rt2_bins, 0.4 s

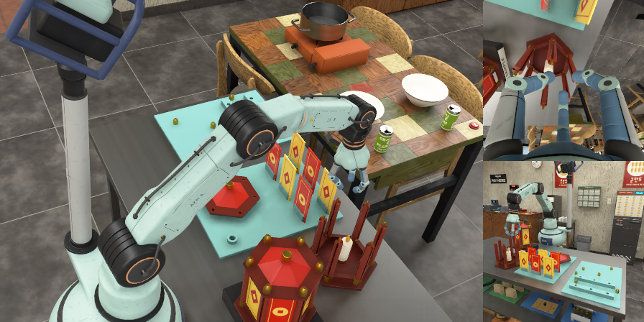R 639 15 1077, 10 -9 -99, 93 -33 13, 33, tips 0 -24 146, 21 12 146, -22 12 146. Base. Camera -242 -743 2186, 40 60 -69, 87 -49 8

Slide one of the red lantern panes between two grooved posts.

0 108 194 100 138 140 166 195 128 128 128 128 128 128 128 128 128 128 128 128
